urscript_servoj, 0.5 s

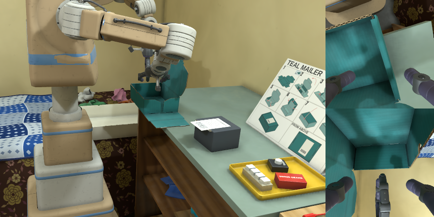R joints 85 31 -109 112 -14 -7 -9, 369 29 943, 13 82 -55, -98 19 4, 69, tips 0 -43 146, 0 43 147. L joints 108 16 -112 102 -68 11 69, 387 148 927, 2 -3 -100, 27 96 -2, 64, tips 0 40 146, 0 -40 146. Torso joints 505. Base. Camera -111 -1331 1336, 35 87 -34, 94 -35 5
servoj([1.4750, 0.5386, -1.8967, 1.9536, -0.2484, -0.1174, -0.1579]) # right
rq_move(115) # right
set_thumb([0.000, -0.043, 0.146]) # right
set_index([0.000, 0.043, 0.147]) # right
servoj([1.8911, 0.2837, -1.9591, 1.7751, -1.1866, 0.2004, 1.2084]) # left
rq_move(126) # left
set_thumb([0.000, 0.040, 0.146]) # left
set_index([0.000, -0.040, 0.146]) # left
set_torso([0.505])
set_base([0.000, 0.000, 0.0000])

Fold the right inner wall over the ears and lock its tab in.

servoj([1.3586, 0.9233, -1.9406, 2.3022, -0.0771, -0.3808, -0.1303]) # right
rq_move(114) # right
servoj([1.9211, 0.2788, -1.9819, 1.8175, -1.0717, 0.1940, 0.6821]) # left
rq_move(125) # left
set_index([0.000, -0.041, 0.146]) # left
set_base([0.000, 0.000, -0.0001])
